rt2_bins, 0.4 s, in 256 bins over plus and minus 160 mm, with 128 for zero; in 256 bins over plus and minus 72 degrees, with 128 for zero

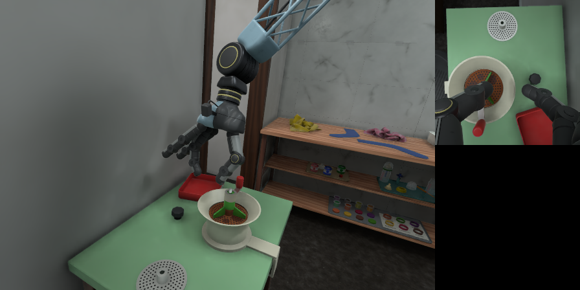R 623 298 967, -12 35 -93, 95 33 0, 46, tips 0 -35 176, 30 125 157, 0 33 178, -30 125 157. Base. Camera 220 613 1216, 73 -60 -33, -62 -78 6

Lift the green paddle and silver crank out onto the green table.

0 95 108 130 137 130 95 179 128 128 128 128 128 128 128 128 128 128 128 128 128 128 128
